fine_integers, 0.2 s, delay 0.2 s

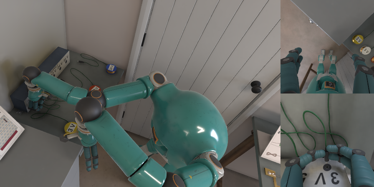R 647 -381 32, 0 0 -100, 61 79 0, 4, tips 0 -13 128, 12 6 130, -12 9 131. L 507 19 273, 0 0 -100, 0 -100 0, 126, tips 0 75 145, 12 -74 147, -12 -74 147. Base. Camera 599 339 986, -40 -53 -75, -90 38 21
64704,-38109,3226,-10171,-29709,-40,356,0,-1279,12819,1152,648,12973,-1151,925,13052,50692,1916,27277,31406,18,2,12610,0,7514,14544,1151,-7405,14655,-1151,-7405,14655,0,0,0

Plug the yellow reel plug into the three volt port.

65070,-38333,3217,-10208,-29713,-41,0,0,-6,11974,1152,-430,12282,-1151,-292,12285,50687,1926,27280,31408,17,0,12610,0,7515,14544,1151,-7405,14655,-1152,-7405,14655,-4,2,0
